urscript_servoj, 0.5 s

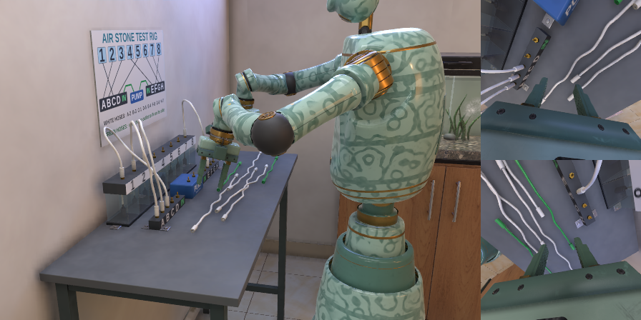R joints 77 31 -75 107 107 -123 42, 483 -124 923, 16 -6 -99, 94 -31 17, 51. L joints 68 50 -72 115 93 -113 32, 477 250 889, 23 12 -97, -88 -39 -26, 51. Torso joints 309. Base. Camera 117 1405 1304, 22 -93 -28, -97 -23 0
servoj([1.3514, 0.5327, -1.3164, 1.8639, 1.8615, -2.1467, 0.7344]) # right
rq_move(136) # right
servoj([1.1886, 0.8797, -1.2523, 2.0136, 1.6191, -1.9792, 0.5632]) # left
rq_move(137) # left
set_torso([0.309])
set_base([0.000, 0.000, 0.0000])

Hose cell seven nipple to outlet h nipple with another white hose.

servoj([1.4189, 0.2190, -1.5079, 1.5394, 2.0292, -2.3504, 0.7408]) # right
rq_move(129) # right
servoj([1.2226, 0.9977, -1.2792, 1.8511, 1.7128, -2.1157, 0.1437]) # left
rq_move(130) # left
set_base([0.000, 0.000, -0.0001])
